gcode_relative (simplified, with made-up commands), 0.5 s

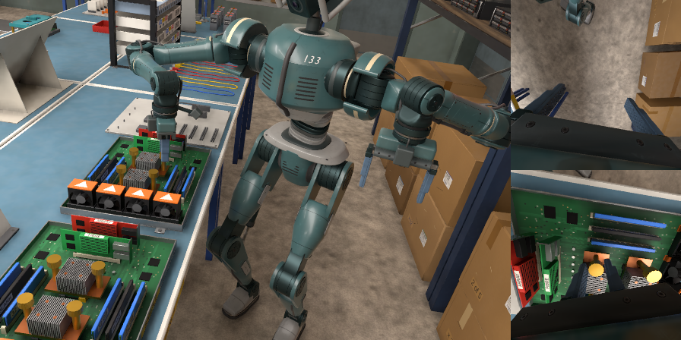R 405 -202 74, 0 0 -100, 63 77 0, 31. L 351 408 219, 0 0 -100, -26 97 0, 110. Base. Camera 1183 567 679, -74 -44 -50, -57 81 12

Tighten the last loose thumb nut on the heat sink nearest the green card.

T1 G91 G1 X0.1 Y0.4 Z0.0 A0.0 B0.3 C59.6 S30.6
